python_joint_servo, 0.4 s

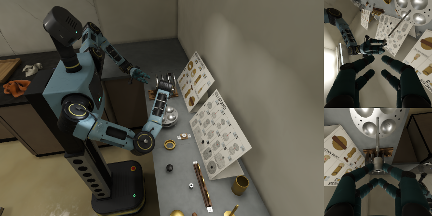R joints 56 17 -63 96 72 -63 -110, 461 130 246, 8 71 -70, -99 10 0, 13, tips 19 -14 131, 19 15 131, -19 6 128, -19 -6 128. L joints 34 107 -85 129 39 48 -33, 360 247 274, 61 -79 -4, 60 49 -63, 14, tips 18 15 131, 19 -15 131, -19 -16 131, -19 15 131. Torso joints 830. Base. Camera 349 -734 945, 8 72 -69, 99 -15 -5
right.servo_j([0.973, 0.291, -1.094, 1.669, 1.256, -1.097, -1.912])
right.gripper.move(0.013)
right.move_thumb(0.019, -0.014, 0.131)
right.move_index(0.019, 0.015, 0.131)
right.move_middle(-0.019, 0.006, 0.128)
right.move_ring(-0.019, -0.006, 0.128)
left.servo_j([0.587, 1.871, -1.478, 2.252, 0.689, 0.831, -0.573])
left.gripper.move(0.014)
left.move_thumb(0.018, 0.015, 0.131)
left.move_index(0.019, -0.015, 0.131)
left.move_middle(-0.019, -0.016, 0.131)
left.move_ring(-0.019, 0.015, 0.131)
torso.move(0.830)
base.move(0.000, 0.000, 0.000)

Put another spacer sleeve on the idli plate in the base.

right.servo_j([0.959, 0.293, -1.100, 1.664, 1.246, -1.081, -1.919])
right.gripper.move(0.000)
right.move_thumb(0.019, -0.004, 0.127)
right.move_index(0.019, -0.002, 0.124)
right.move_middle(-0.019, -0.002, 0.124)
right.move_ring(-0.019, 0.002, 0.124)
left.servo_j([0.519, 1.871, -1.169, 2.125, 0.220, 0.795, -0.169])
left.move_middle(-0.019, -0.015, 0.131)
